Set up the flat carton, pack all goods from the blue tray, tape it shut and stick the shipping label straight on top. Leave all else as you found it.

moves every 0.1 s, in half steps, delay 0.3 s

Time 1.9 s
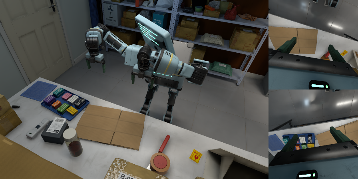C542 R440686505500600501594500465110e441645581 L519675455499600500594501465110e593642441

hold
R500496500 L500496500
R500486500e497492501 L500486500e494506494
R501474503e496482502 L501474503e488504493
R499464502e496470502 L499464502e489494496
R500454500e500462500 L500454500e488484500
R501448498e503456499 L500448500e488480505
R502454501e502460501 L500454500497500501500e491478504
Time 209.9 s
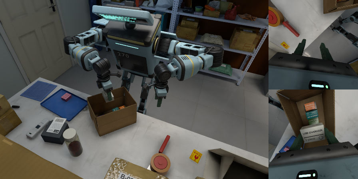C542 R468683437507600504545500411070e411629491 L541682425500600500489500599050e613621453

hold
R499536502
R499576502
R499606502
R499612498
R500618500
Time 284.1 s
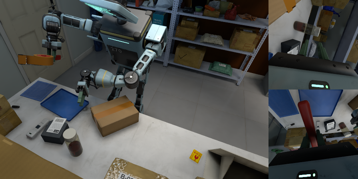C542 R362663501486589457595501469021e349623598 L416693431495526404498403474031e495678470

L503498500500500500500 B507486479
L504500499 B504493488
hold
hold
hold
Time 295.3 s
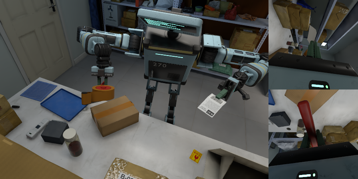C542 R465664425497590456600500493021e426623515 L604641394424500436500400500000e709642475

R604552454513514494500e566482386
R604552454511514495500e574494389
R603552452511514495500e581504394
R605550451511514495500e588514400
R605550451511516495500e592522409
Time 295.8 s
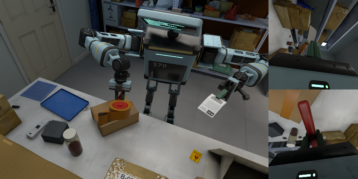C542 R490677414495595469598499481021e439615486 L604641394424500435500400500000e709642475

R605550451510516493500e598530417
R603550452510514493500e601536427
R603550450511514495500e607542435
R603550450511514495500e615548443
R599550452511514495500
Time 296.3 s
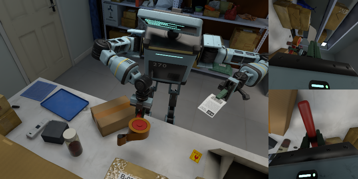C542 R518692401496599483594498466021e463620460 L604641394424500435500400500000e709642475

R594544455509514496500
R575536463505510497500
R554524473504506498500
R527510483500504500500
hold
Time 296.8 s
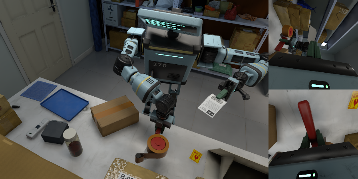C542 R545707389499600498589500454021e494634446 L604641394424500435500400500000e709642475

hold
hold
hold
hold
R498546496
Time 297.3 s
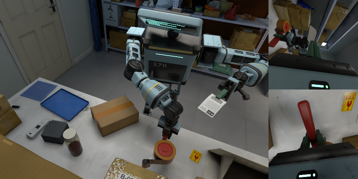C542 R553710386500600501587500451021e506640445 L604641394424500436500400500000e709642475

R498596496498502501500
R501620497
R502606495
R501580497
R499550498
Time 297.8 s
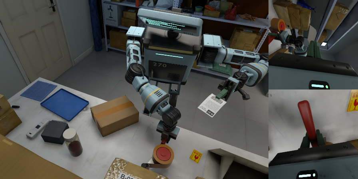C542 R553727385500600502587501450021e510650445 L604641394424500435500400500000e709642475

R499532498
R499530498
R501516497
R502504499
hold
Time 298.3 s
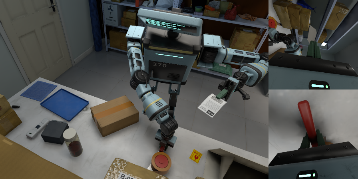C542 R553741385500600501587500450021e515659447 L604641394424500435500400500000e709642475

hold
R500498500498500501500
hold
hold
hold
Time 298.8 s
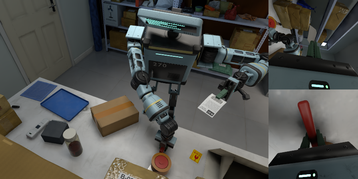C542 R553742385500600500587500450021e516661447 L604641394424500436500400500000e709642475

hold
hold
R499500498500500500510
R499500498500500500504
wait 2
R500500500500500500516
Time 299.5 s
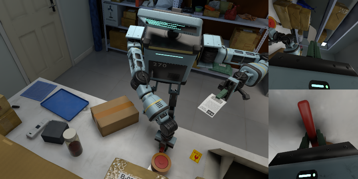C542 R553742385500600501587500450031e516661447 L604641394424500436500400500000e709642475

hold
hold
hold
R500496500500500500509
R500484500
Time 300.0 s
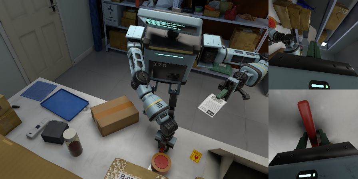C542 R553742385500600501587500450041e516661447 L604641394424500436500400500000e709642475

R500468500502500499503
R500452500
R496444502 L498492501
R489450505500502500500 L493472503
R485460509500504500500 L485454507
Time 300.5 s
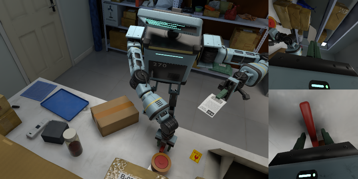C542 R553738385500600501587500450053e514659447 L604641394424500436500400500000e709642475

R479466512502504499500 L479442507500502500500
R471468513502506499500 L476428509
R466472516502506499497 L472418511500502500500
R455472521501508497500 L460414518500504500500
R439472530503512497500 L446414525500504500500
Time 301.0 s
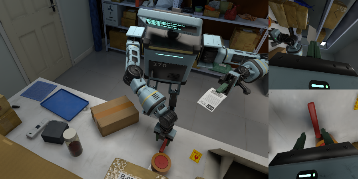C542 R548725387500600502585500448053e502648445 L600628395423500436500400500000e708640471

R426472536503516497500 L428426531500504500500e460472424
R425472537505516496496 L414446538e447468414
R425474537505514497500 L399466544500502500500e431468404
R425474539504514498500 L390484549501504502500
R425472539504516498500e425470537 L383490552
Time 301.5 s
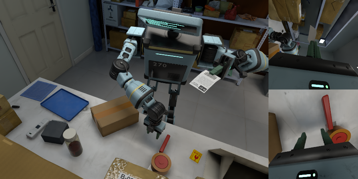C542 R534718394503600503579499439046e485642447 L586609402421500439500400500000e701636458

R425472537503516497496e427470543 L379496552498504501500
R425472537503514497500 L378498554
R425474537505514497500 L378500554500504500500
R427474538505514497500 L379502554e352466447
R425472539504514498495 L381504553500504500500e354466466
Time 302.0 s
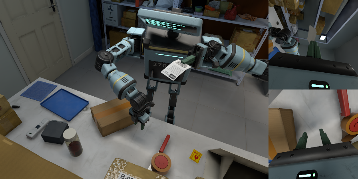C542 R512710405506600505569499428042e460633459 L553606417419500441500400501000e669627427

R425472537504514498500 L389514551
R425474537503516497500 L400528546500504500500
R426472536503516497500 L416548539500504500500
R426472536504514498496 L435566530500504500500
R430474535504514498500e462490557 L451588523e442548494
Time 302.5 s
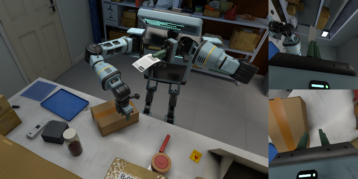C542 R491702415509599507559500419037e444630474 L522609430417500444500400500000e631621418

R437476531504512498500e467490553 L466606516500504500500e462566493
R455484523502508499500e479494536 L475618514e474578492
R481494511502504499500 L481628511501504502500e479586498
L484630508500504500500e486588502
L485632507500504500500e490590507
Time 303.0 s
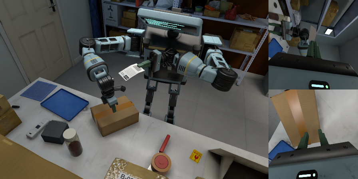C542 R475696423512599508549501413033e435629486 L510631436416500446500400500000e617631417

L485632507500504500500e492588510
L484630509500504500500e494584516
L484632509500504500500e494582520
L484630509500504500500e494578525
L488612508e495566522
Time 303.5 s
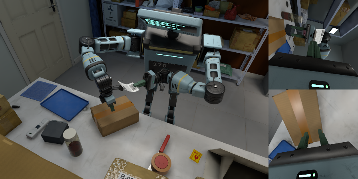C542 R474696424512599508549501413033e434628488 L505669438414499449501400500000e613660419

L492580506e495544518
L495544503e498524510
L498516501500502500500
L500504500
hold
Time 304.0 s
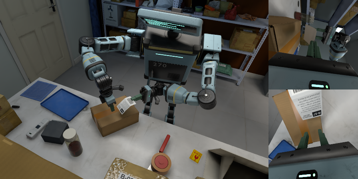C542 R474696424512599508549501413033e434628488 L502694439413499450501400500000e611675424

hold
hold
E497500
E478500
E448499
